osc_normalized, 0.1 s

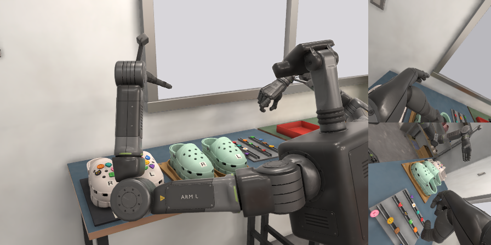R 531 -304 180, 35 4 -94, -1 100 3, 20, tips 17 22 106, 17 71 108, 6 44 74, -10 40 66, -22 39 60. L 565 230 359, 21 -90 -38, -98 -21 -3, 96, tips 15 12 123, 21 -106 124, 4 -106 125, -13 -107 122, -28 -104 102. Base. Camera -279 761 509, 76 -58 -27, -61 -79 -3

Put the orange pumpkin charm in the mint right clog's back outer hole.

[0.089, 0.014, -0.048, 0.020, 0.071, -0.013, 0.57, 0.000, 0.000, 0.000, 0.000, 0.000, 0.000, 0.000, 0.000, 0.000, 0.000, 0.000, 0.000, 0.000, 0.000, 0.000, 0.002, -0.001, -0.001, 0.000, 0.000, 0.000, -1.00, 0.000, 0.000, 0.000, 0.000, 0.000, 0.000, 0.000, 0.000, 0.000, 0.000, 0.000, 0.000, 0.000, 0.000, 0.000, 0.000, 0.000, 0.000]
